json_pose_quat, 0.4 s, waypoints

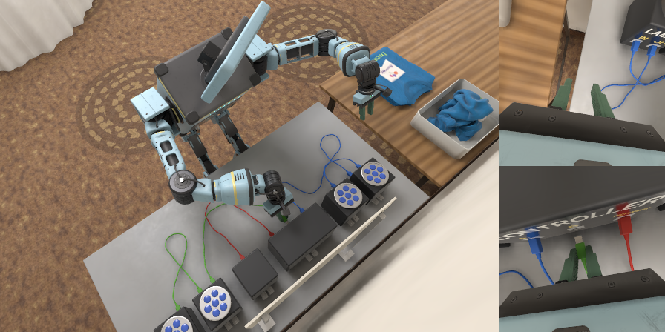R 653 -66 56, 36 0 -93, 0 -100 0, 15. L 548 486 162, 34 0 -94, 0 -100 0, 36. Base. Camera 917 -373 1233, -40 26 -88, 61 79 -4
{"right": {"position": [0.653, -0.066, 0.056], "rotation": [0.000, -0.983, 0.002, -0.182], "gripper": 0.015}, "left": {"position": [0.548, 0.486, 0.162], "rotation": [0.000, 0.985, -0.001, 0.174], "gripper": 0.036}, "base": [0.000, 0.000, 0.000]}

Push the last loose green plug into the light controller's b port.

{"right": {"position": [0.667, -0.066, 0.054], "rotation": [0.001, -0.983, 0.002, -0.183], "gripper": 0.000}}
